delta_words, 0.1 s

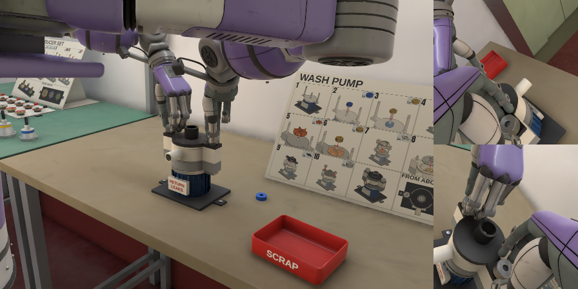R -2 258 785, -1 100 -1, -1 1 100, 31, tips 15 24 124, 24 70 125, 6 70 125, -10 40 66. L -101 258 861, 0 100 0, -59 0 81, 32, tips 15 -23 125, 24 -70 125, 6 -70 125, -10 -40 66. Base. Camera 416, 1 33 94, 100 -3 0

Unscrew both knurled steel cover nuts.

R right 1 away 2 cw 27 open 1t500500500i500500500m500500500r500500499 L down 1 cw 27 open 1t500500500i500499500m500500500r500500499 B500500500
